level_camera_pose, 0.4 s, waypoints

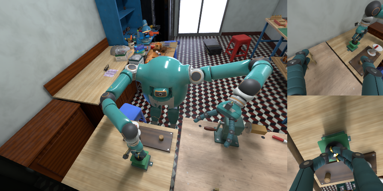R -120 731 304, 1 100 -1, -86 1 52, 1, tips 0 -12 143, 12 1 143, -12 12 148. L 227 529 302, -68 58 -45, -55 1 83, 126, tips 0 75 146, 12 -74 147, -12 -74 147. Base. Camera 830, -8 68 73, 99 12 0
R470683326501600499414501552001t500500500i500500500m500500500 L557632326432558455445501583126t500500500i500500500m500500500 B500500500

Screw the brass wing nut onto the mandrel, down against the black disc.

R470683326500600499479501598000t500522489i500488495m500467481
